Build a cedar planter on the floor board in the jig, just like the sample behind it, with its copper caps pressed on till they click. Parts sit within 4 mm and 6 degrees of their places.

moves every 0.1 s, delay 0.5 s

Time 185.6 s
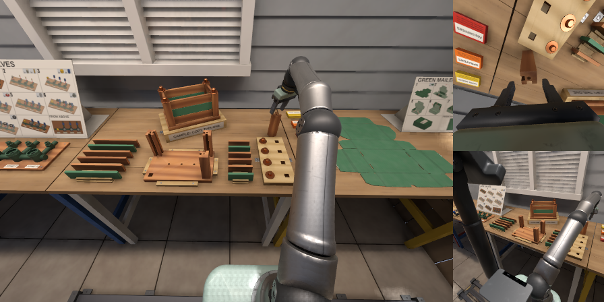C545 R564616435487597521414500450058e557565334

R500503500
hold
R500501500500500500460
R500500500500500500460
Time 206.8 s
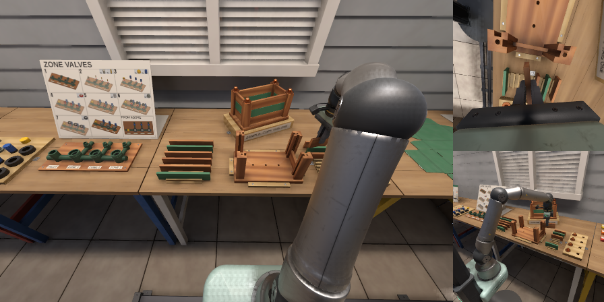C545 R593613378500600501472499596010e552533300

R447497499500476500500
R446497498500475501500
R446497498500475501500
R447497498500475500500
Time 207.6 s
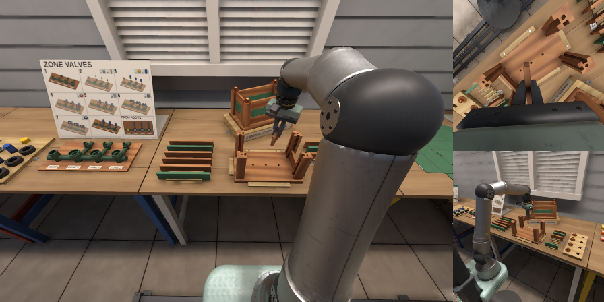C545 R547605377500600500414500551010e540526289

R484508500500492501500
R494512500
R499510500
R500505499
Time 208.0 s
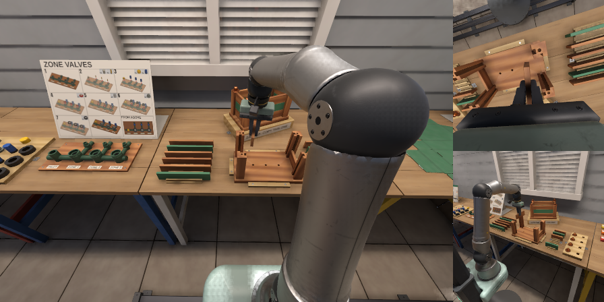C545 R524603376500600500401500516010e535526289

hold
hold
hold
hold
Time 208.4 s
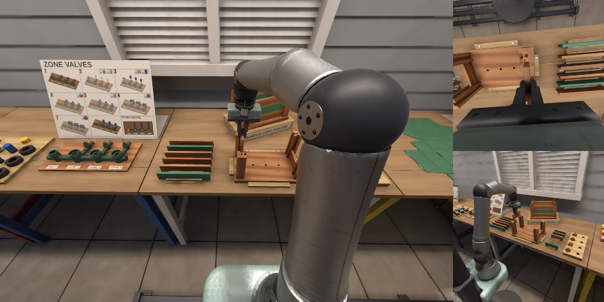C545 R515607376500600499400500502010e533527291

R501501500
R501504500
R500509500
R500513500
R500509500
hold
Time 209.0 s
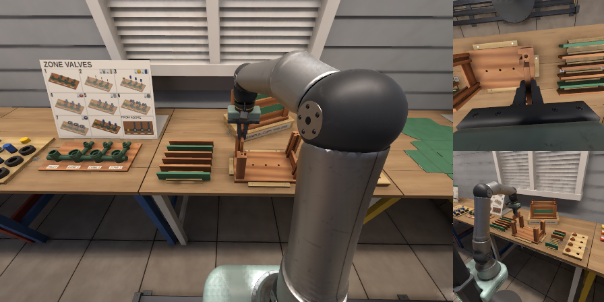C545 R515608376500600499400500503010e533527291

R500500500
hold
hold
R500512500
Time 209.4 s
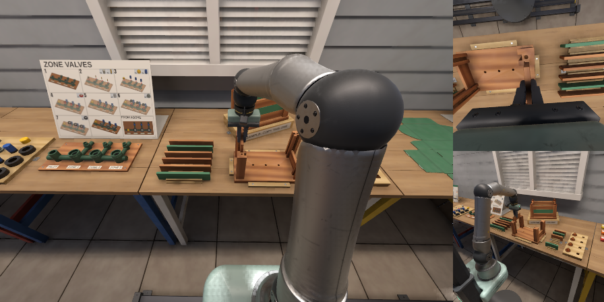C545 R516612376500600499400500503010e533527291

R500525500
R500538500
R500545500
R500549500
R500547500501500500500
R500536500
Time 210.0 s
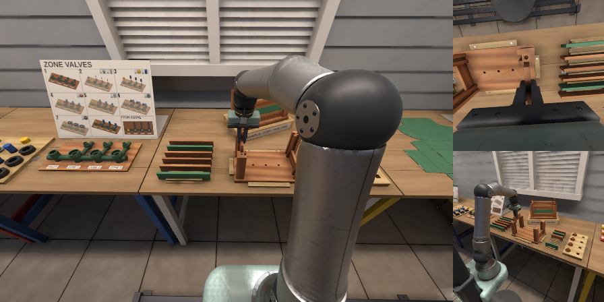C545 R515614376500600499400500503010e533527292

R500523500
R500512500
R500505500500500500520
hold
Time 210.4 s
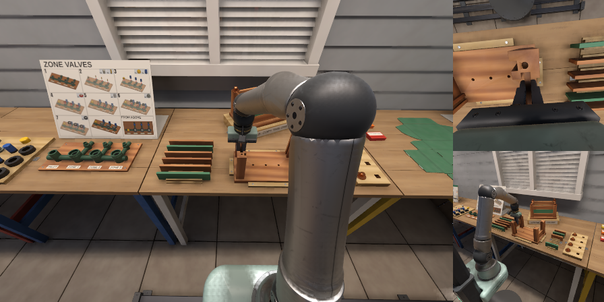C545 R516636376500600499400500503010e532532301

hold
hold
R500498500
R501488500
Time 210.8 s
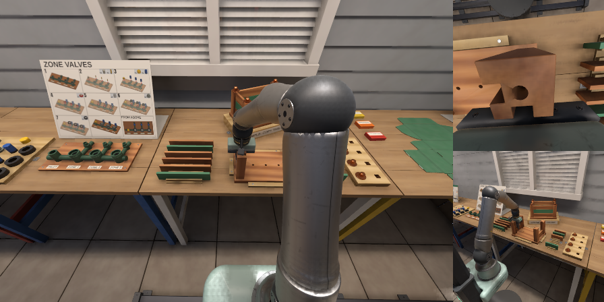C545 R515645376500600500400500503010e532534304

R505474499500502500500
R515461497500507500500
R526455495500512500500
R538458493500518500500
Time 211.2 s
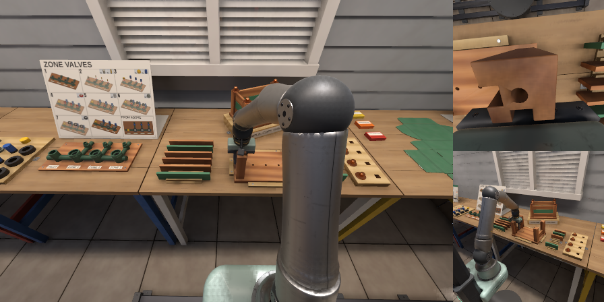C545 R515645376500600500400500503030e532534304

R546466492500522500500
R551475491500524500500
R553481491499524500500
R554485490499525500500
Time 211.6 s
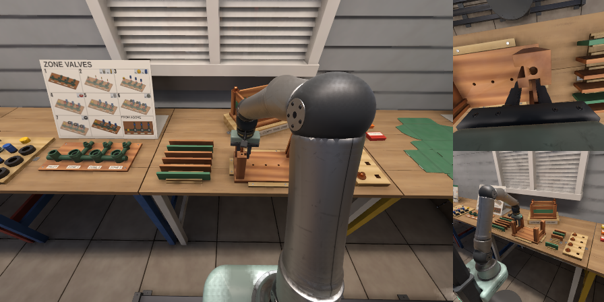C545 R520632375500600500400500510030e533530299

R555487491500525500500
R555487490500525499500
R554488490500525499500
R554491490500526500500
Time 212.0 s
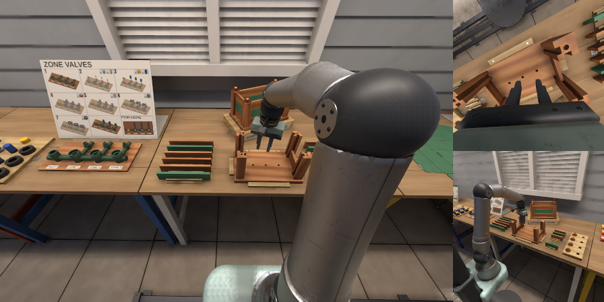C545 R540618371500600500409499542030e538526288

R555494491500526500500
R555500491499525500500
R554506490500525500500
R552517491500524499500
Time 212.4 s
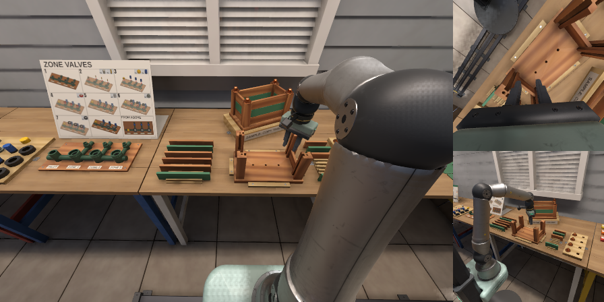C545 R564612367500600500432500573030e542525284

R549527491500523499500
R541541493500519500500
R532551494500514500500
R519556497500509499500
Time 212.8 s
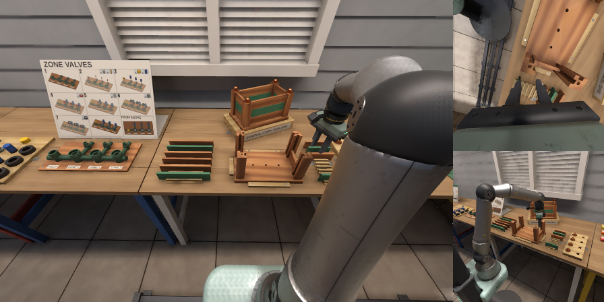C545 R589611362499600500465500594030e547525286

R509555498500505499500
R503542499e512511514
R501527500
R500513500
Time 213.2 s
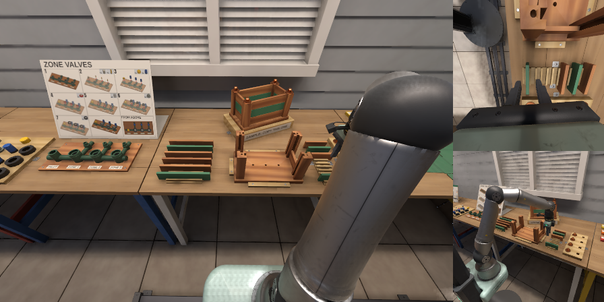C545 R608625358499600500496500600030e554530294

R499506500
hold
hold
hold
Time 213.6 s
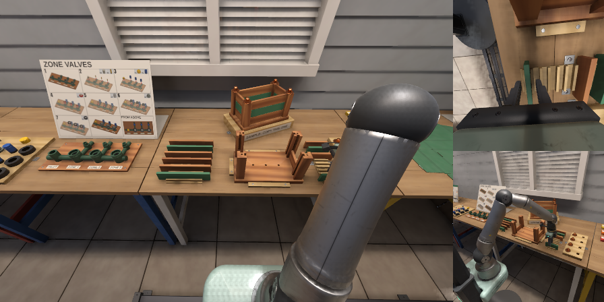C545 R612646358500600500503500600030e560536303

R500500500500500500470
hold
hold
hold
R500493500
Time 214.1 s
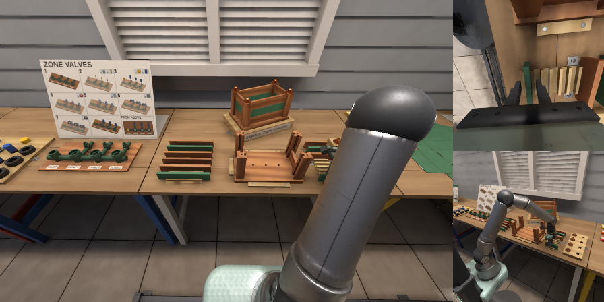C545 R612648358500600500503500600030e561537304

R500481500
R498465501500498500500
R496451502500495500500
R493443504500490500500
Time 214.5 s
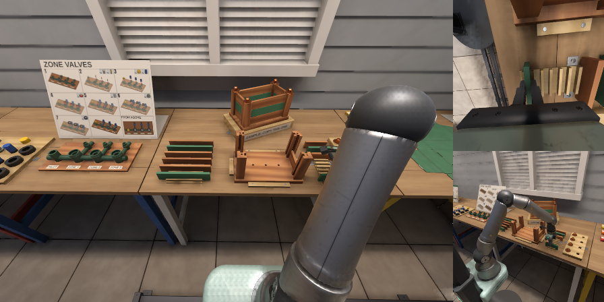C545 R612648358500600500503500600010e561537304

R488443505500484500500
R483449508500478500500
R479459510500473500500
R477471512499470500500
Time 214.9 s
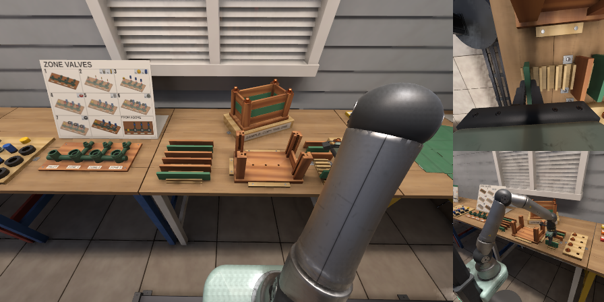C545 R612640358500600500501500600010e559535301

R476481512499469500500
R476488512500469501500
R476493511500469501500
R476495512500469500500
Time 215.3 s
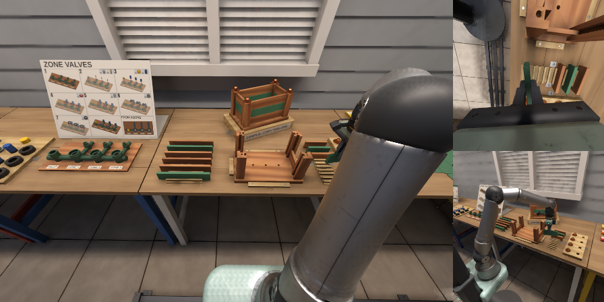C545 R607616360500600501478500598010e554529292

R476496512500469500500
R476496511500469500500
R477497511500469500500
R479498511500472500500
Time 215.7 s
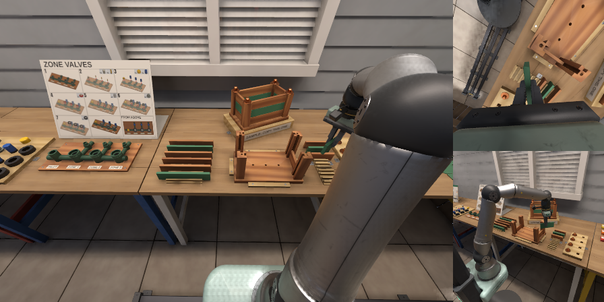C545 R597606365500600500436500577010e552527289

R482500509500477500500
R488505506500484500500
R494511503500493500500
R499512501500498501500
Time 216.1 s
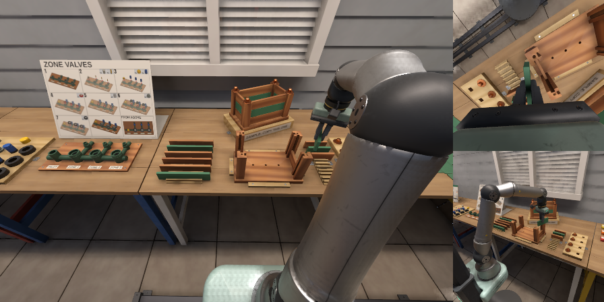C545 R586604370500600500408500539010e550527290

R500507500
R500503500
hold
hold
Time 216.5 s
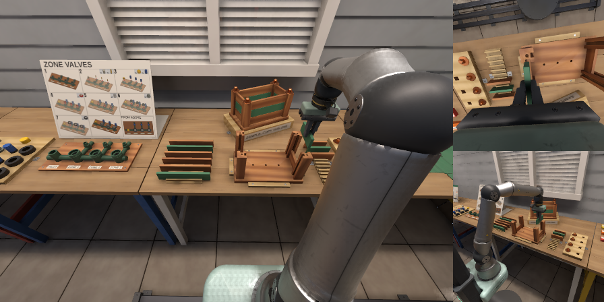C545 R578604374500600500400500505010e549528291

hold
R500501499
R500503499
R500509499
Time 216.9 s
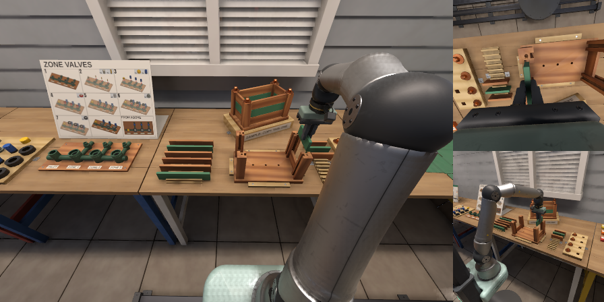C545 R578608375499600500400499503010e549528292

R500513500
R500509500
hold
hold
hold
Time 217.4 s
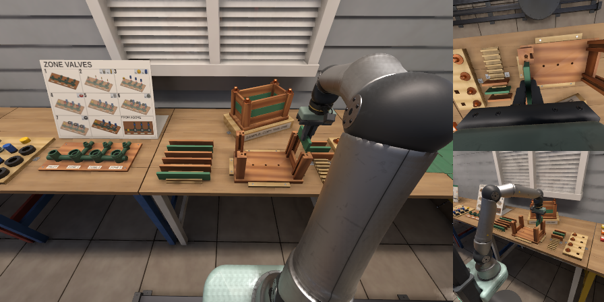C545 R578609374500600500400500503010e549528292

R500512500
R500525500
R500537501
R500542500
R500535500
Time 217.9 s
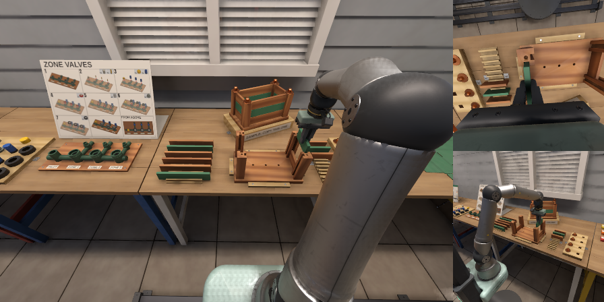C545 R578612374499600500400499503010e550528292

R500523500
R500512500
R500506500500500499520
hold
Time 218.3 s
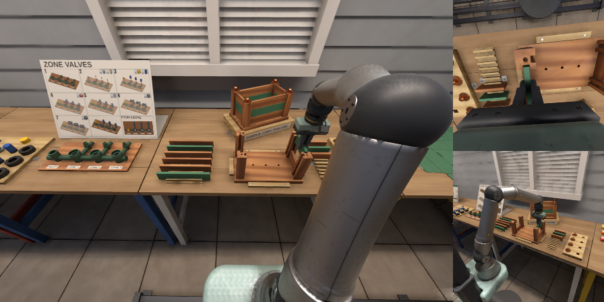C545 R578622374499600500400499503010e551530295

R500500500500500500500
hold
R500498500
R500488500
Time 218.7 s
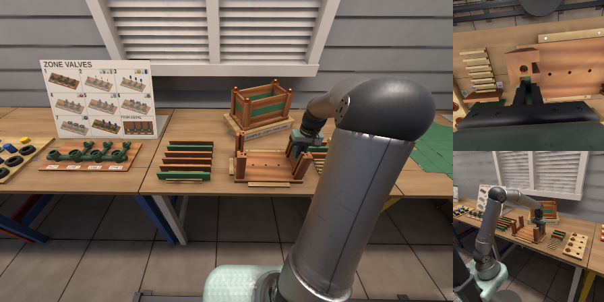C545 R578633374499600500400499503010e552532299

R501475501500501500500
R504461503500506500500
R509454506500511500500
R515461510500518500500
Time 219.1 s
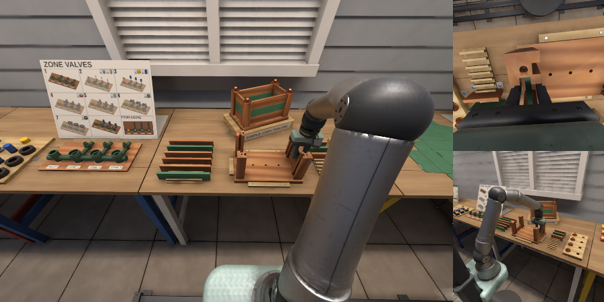C545 R578634374500600500400500503030e552532299

R519475514500525500500
R522491517500529500500
R523502517500530500500
R524512518500530500500
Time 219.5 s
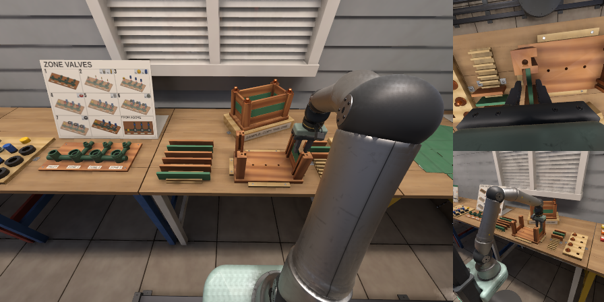C545 R579624375500600500400500507030e551530296

R524517517500530500500
R523520517500529500500
R523521517500529500500
R523522517501530500500
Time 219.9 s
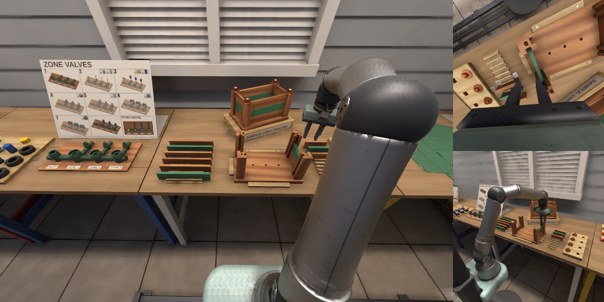C545 R587611381500600500409500541030e552532299

R523522516501530499500
R523525516500529499500
R522530516500528500500
R518538513501523500500
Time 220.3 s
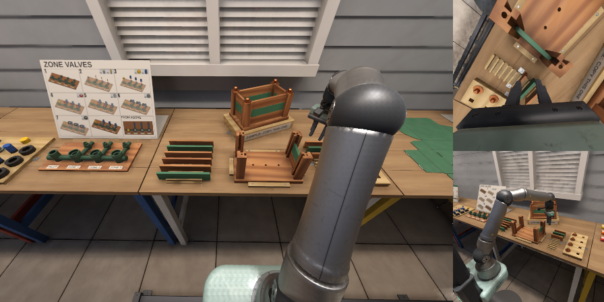C545 R597618388500600500436500577030e556540310

R513542510501516500500
R507535505500509500500
R503524501
R500512500
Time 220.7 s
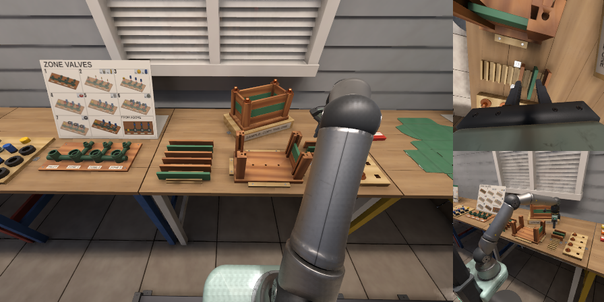C545 R607628395500600500476500597030e561550320

R499506501
R499502500
hold
hold
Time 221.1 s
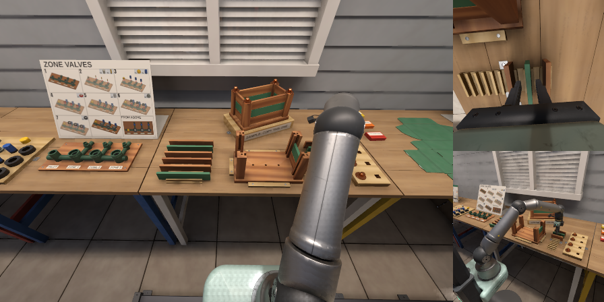C545 R613646399500600499503501600030e565561328

R500500500500500500470
hold
hold
hold
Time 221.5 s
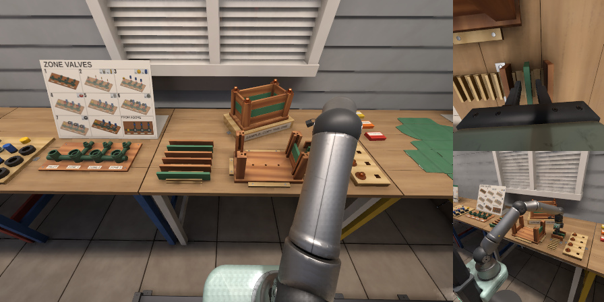C545 R613648399500600500503500600030e565561329

R500498500
R500487500
R499472500
R496456499500498500500
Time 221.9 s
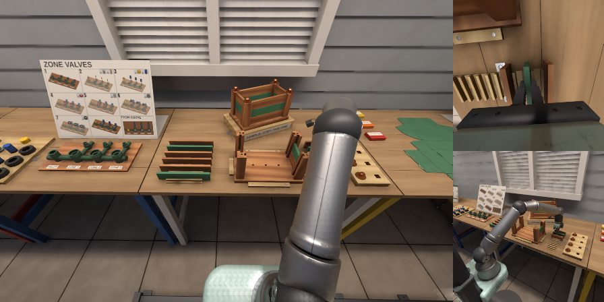C545 R613648399500600500503500600010e565561329

R491445498500495500500
R483441495500492500500
R475442493500489500500
R465449491500484500500
